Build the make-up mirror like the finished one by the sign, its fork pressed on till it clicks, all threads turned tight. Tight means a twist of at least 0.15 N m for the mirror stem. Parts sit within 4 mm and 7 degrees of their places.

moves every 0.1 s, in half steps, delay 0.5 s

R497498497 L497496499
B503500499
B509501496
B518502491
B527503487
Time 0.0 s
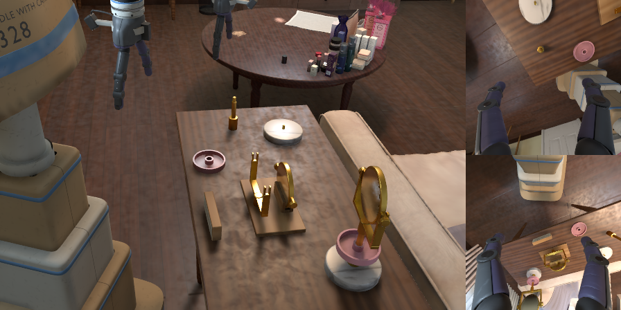C535 R455614463500600500523500597126t500426646i500574647e439534412 L498630556500600500477500403126t500575646i500426647e457543586

B534503484
B539503482
B540503481
B539503482
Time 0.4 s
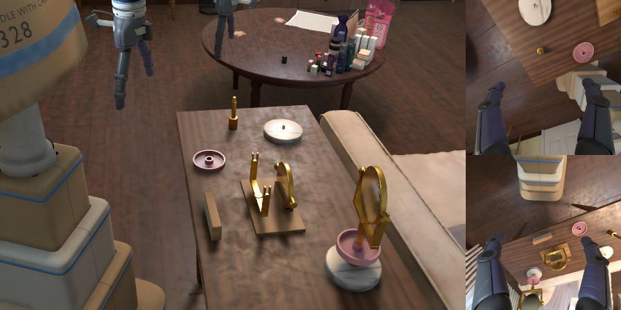C535 R459614461500600500525500597126t500426646i500574647e442534411 L504629554500600500475500403126t500575646i500426647e462543585

B535503483
B529502486
L493496499 B521502490
B511501495
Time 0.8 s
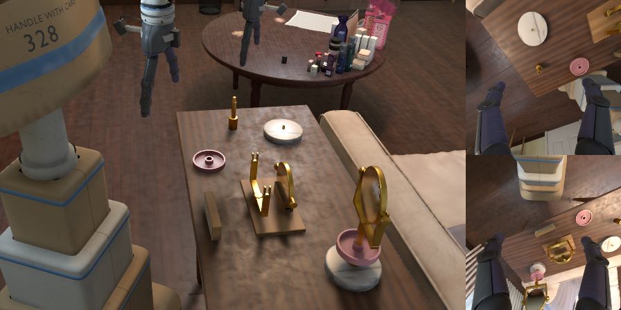C535 R473614455500600500529500596126t500426646i500574647e454535406 L522630546500600500471500404126t500575646i500426647e482543578

hold
hold
hold
hold
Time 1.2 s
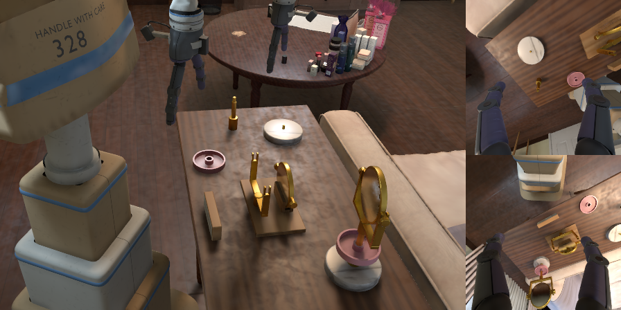C535 R485614450500600500533500594126t500426646i500574647e464534401 L537630539500600500467500406126t500575646i500426647e498543573

R500500494 L499500498500498500500t500499500i500501500
R493498479e497492484 L489508505500490500500t500488500i500512500
R485496459e491480463 L475520513500478500500
R477496434e482466441 L460534519500460500500t500489500i500511500
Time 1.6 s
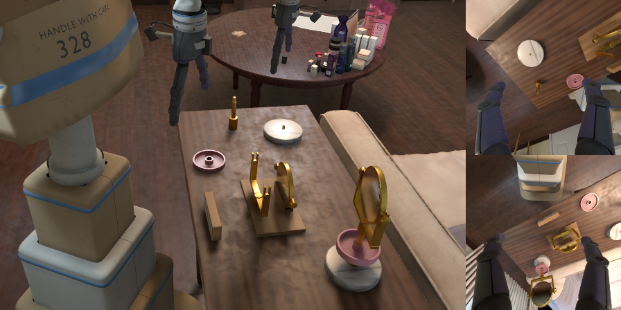C535 R484614450500600500533500594126t500426646i500574647e464534401 L537629538500600500467500406126t500575646i500426647e499543572

R470498413e473462425 L451544527500444500500t500493500i500510500
R468498398e469470411 L444552532500430500500t500494500i500511500
R468498394e469488405 L442556533502422499500t500495500i500511500
R467498390e463498403 L442558533502418499500t500494500i500504500
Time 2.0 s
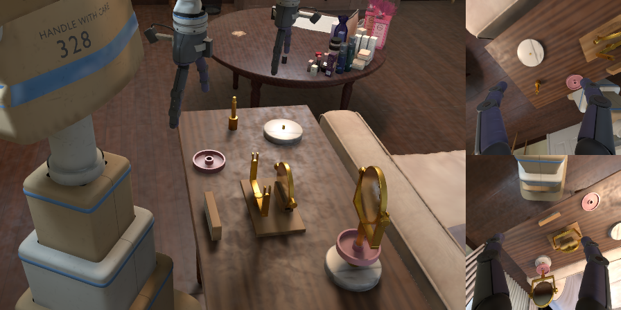C535 R484614446500600500533500594126t500426646i500574647e463532397 L535632539500600500474500403113t500565646i500435647e499544574

R465498387e457502403 L442560533500418500500t500493500i500504500
R465498387e449500409 L444556532500424500500t500499500i500507500e463550535
R466498388e435490419 L450550530500432500500t500484500i500532496e463546531
R467498390e430492425 L459542526500446500500t500498500i500501500e471534523
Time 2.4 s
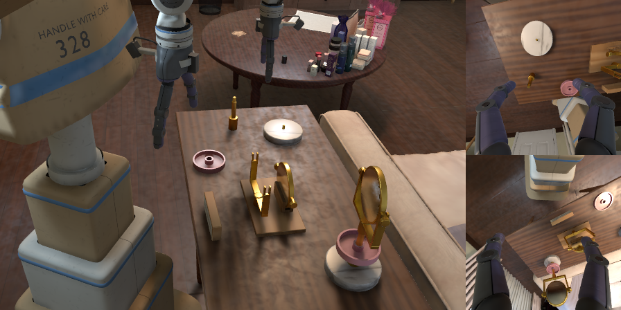C535 R478614426501600501533499594126t500426646i500574647e457527378 L525643546500600500521500402093t500557646i500447647e493552583

R467498390e429502428 L467534518500458500500t500496500i500502500e477522516
R468498394e431512434 L473522513500472500500t500505499i500484501
R470498402e436514445 L482514508500484500500
R475498419e444502465
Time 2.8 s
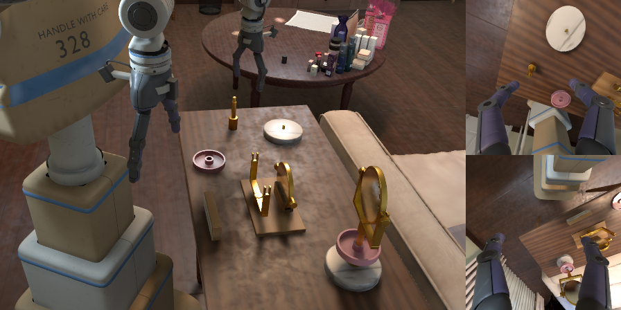C535 R472614403501600501533499594126t500426646i500574647e446526358 L514655552500600500568500427076t500550647i500458647e485562590

R478498433e453496476 L496500502
R485498454e468500485
R490498472e484502492
R494498485
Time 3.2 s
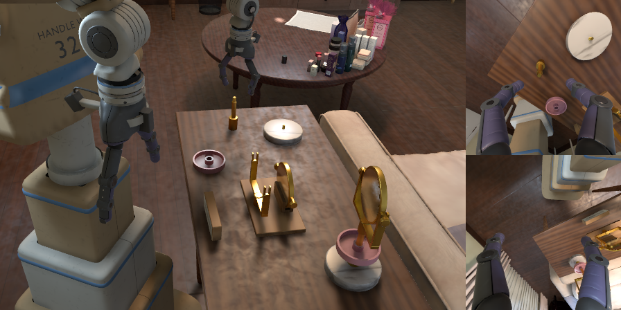C535 R466614382500600501533499594126t500426646i500574647e430528343 L509661556499600500583500444077t500548646i500454647e481565593

hold
R497498499
hold
hold
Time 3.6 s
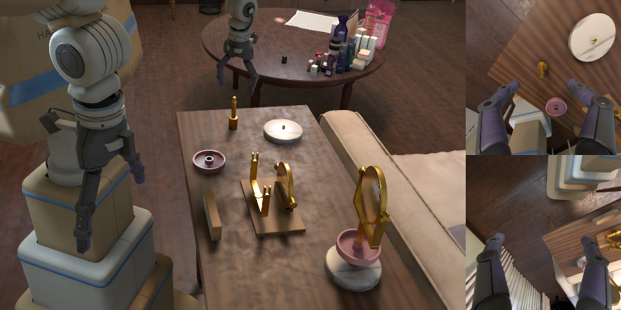C535 R463614371500600500533500594126t500426646i500574647e422528339 L509661556499600500583501445081t500549646i500452647e481565593

hold
L497496499
R495496498 L497494497
hold
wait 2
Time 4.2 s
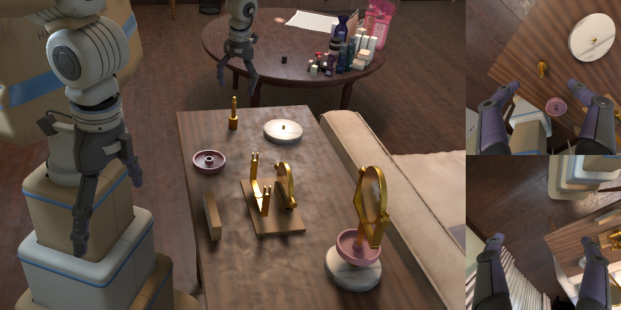C535 R463614370500600500533500594126t500426646i500574647e422528339 L509661556499600500583501444081t500549646i500452647e481565593

L494514502t500493500i500505500
L493532505501498497500t500487500i500511500
L493554505i500511500
L496568502t500489500i500512500e523522482
L498576501t500499500i500502500e526528480
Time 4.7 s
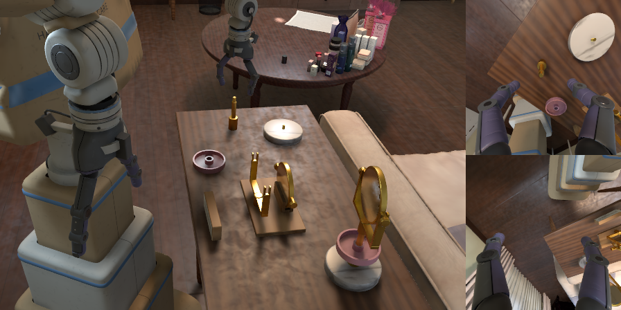C535 R463614370500600500533500594126t500426646i500574647e422528339 L509661556499600500583500444081t500549646i500452647e481565593

L498574501t500488498i500519496e524534479
L498564501t500496500i500505500e524526479
L497550499t500497500i500505499e520522481
L497534499t500502501i500497501e513518486
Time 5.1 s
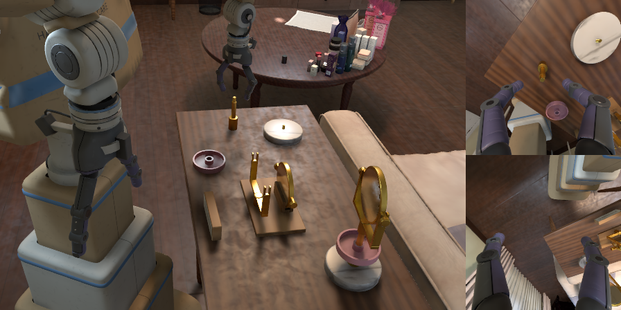C535 R463614370500600500533500594126t500426646i500574647e422528339 L508672556500600501584500445057t500536646i500462647e484568591

L496522500e504516494
L497508499e501510497
L497500499e501506497
Le501504497
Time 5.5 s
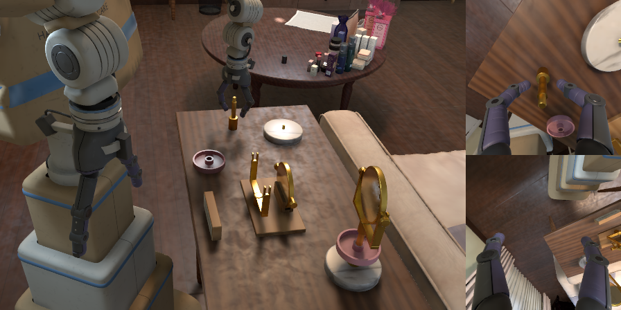C535 R463614370500600500533500594126t500426646i500574647e422528339 L508685557500600501584500445040t500529645i500473646e489573586

hold
hold
L498500501t500495500i500504500
L496502502
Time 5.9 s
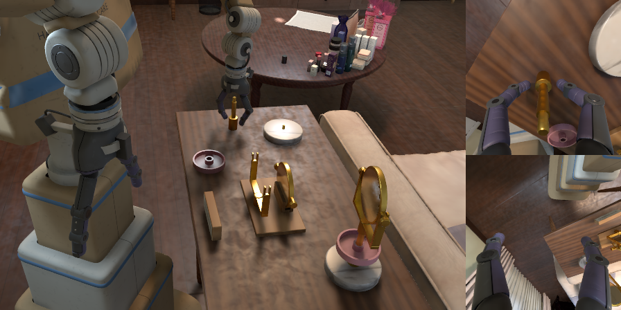C535 R463614370500600500533500594126t500426646i500574647e422528339 L508689556500600500584500445044t500531646i500471646e489576586

L496502502t500495500i500504500
Lt500495500i500504500
Lt500495500i500504500
Lt500495500i500504500
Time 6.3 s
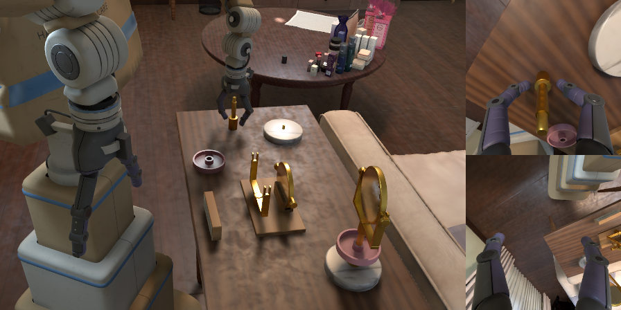C535 R463614370500600500533500594126t500426646i500574647e422528339 L508689557500600500584500445042t500530646i500471646e489576586

Lt500495500i500504500
Lt500501500i500504500
Lt500501500i500504501
Lt500492497i500510497
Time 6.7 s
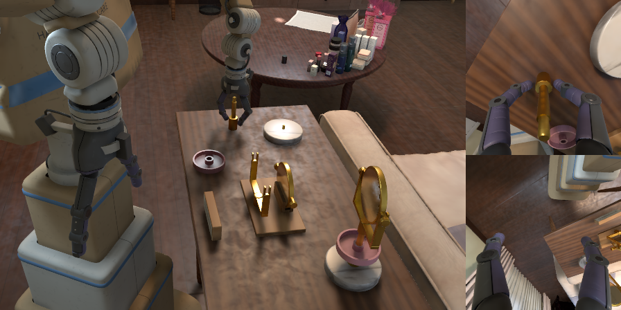C535 R463614370500600500533500594126t500426646i500574647e422528339 L508690557500600500584500445032t500524646i500475646e489576586

Lt500483494i500521492
L499494498t500476490i500529485
L497482499500494500500t500478491
L499466498500484500500t500478491i500530485
L506458498500458500500
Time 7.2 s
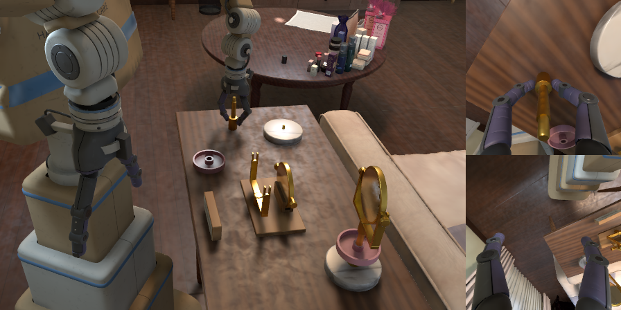C535 R463614370500600500533500594126t500426646i500574647e422528339 L508690557500600500584500445025t500521646i500480647e489576586

R497498499 L514456496500432500500
L520460496500414500500
L526464494500408500500
L530470494500404500500
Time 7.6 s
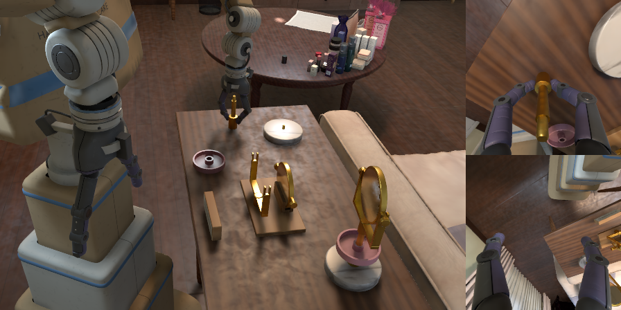C535 R463614370500600500533500594126t500426646i500574647e422528339 L508687557500600500586500450021t500519646i500481646e488575587

L532472493500404500500
L532476493500404500500
L530478494500404500500
L529480492500402500500e518496486
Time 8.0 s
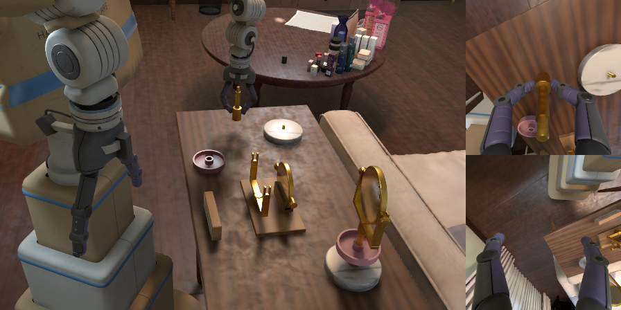C535 R463614370500600500533500594126t500426646i500574647e422528339 L512679556500600500600500503021t500518646i500481646e487573588

L529480492500406500500e521498483
L532480493500404500500e519498483
L530484494500404500500e517500484
L530486494502402499500
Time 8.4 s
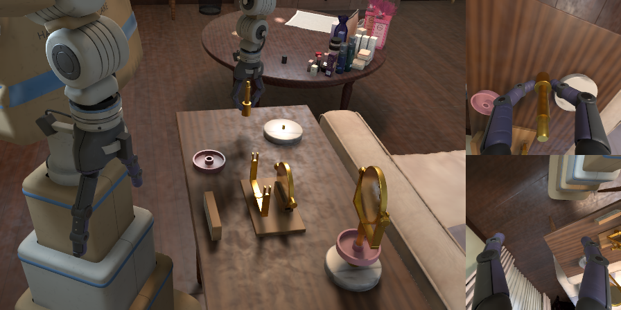C535 R463614370500600500533500594126t500426646i500574647e422528339 L519675555500600500575500566021t500519646i500481646e489572586

L530486494502404499500
L532488493500406500500
L534490492499406498500
L534494492499404498500
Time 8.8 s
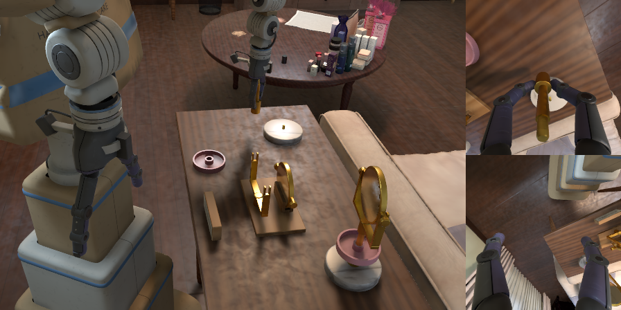C535 R463614370500600500533500594126t500426646i500574647e422528339 L527672554500600500508500600021t500519646i500481646e493572584

L536496492499402498500
L536500492500404500500
L536504493502406499500e527510465
L534510492502410499500
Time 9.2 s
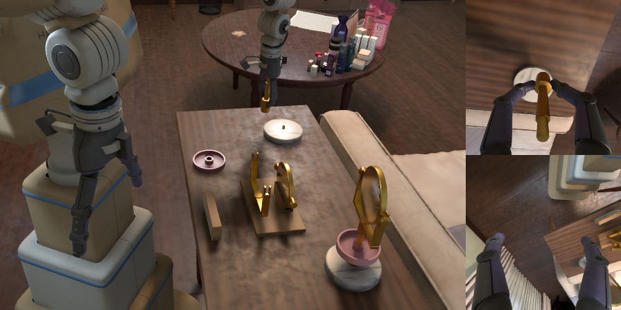C535 R463614370500600500533500594126t500426646i500574647e422528339 L534670553500600500443500582021t500519646i500481646e496573580

L530514494499416498500
L520520496499428498500
L510522498501444497500
L503522497502468499500
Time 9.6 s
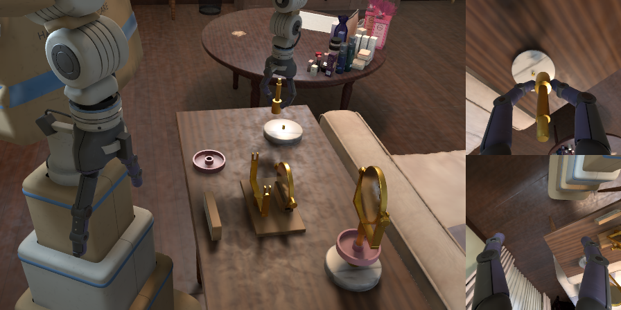C535 R463614370500600500533500594126t500426646i500574647e422528339 L541672551500600500406500535021t500519646i500481646e500576575

L497518499500488500500
L497508499
hold
L497496499
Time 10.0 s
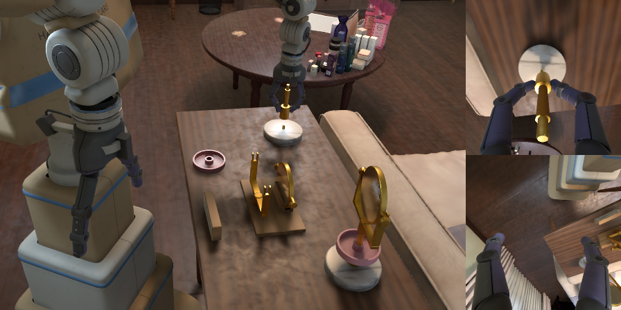C535 R463614370500600500533500594126t500426646i500574647e422528339 L546676550500600500401500484021t500519646i500481646e503580570

hold
L497496499
hold
hold
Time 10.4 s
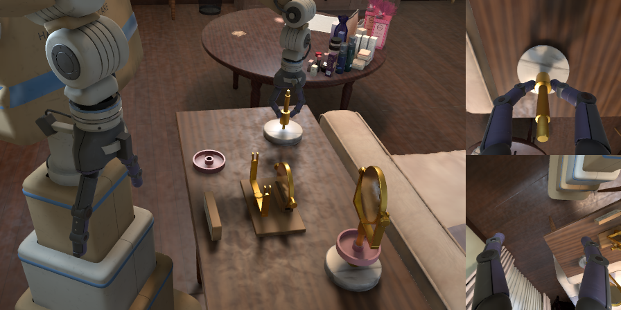C535 R463614370500600500533500594126t500426646i500574647e422528339 L546679550500600500402500479021t500519646i500481646e503582568

hold
L497496499
L497498499
L497502497
L497506497
L497506499
L496506500
L496506500
L497508499
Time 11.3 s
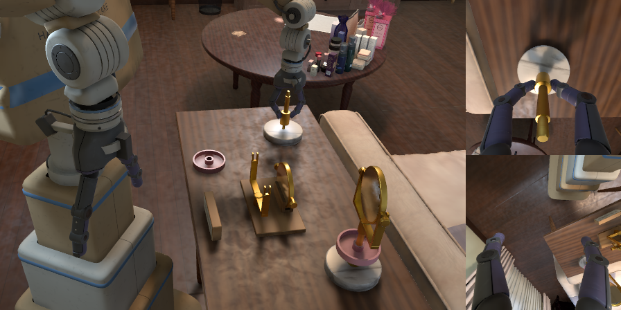C535 R463614370500600500533500594126t500426646i500574647e422528339 L546680550500600500402500479021t500519646i500481646e503582568

L497508499
L497506499
L497494499
hold
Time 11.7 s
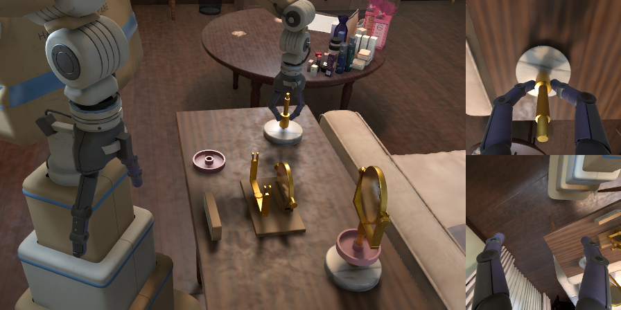C535 R463614370500600500533500594126t500426646i500574647e422528339 L546682550500600500402500479021t500519646i500481646e504583567

hold
hold
L497496499
hold
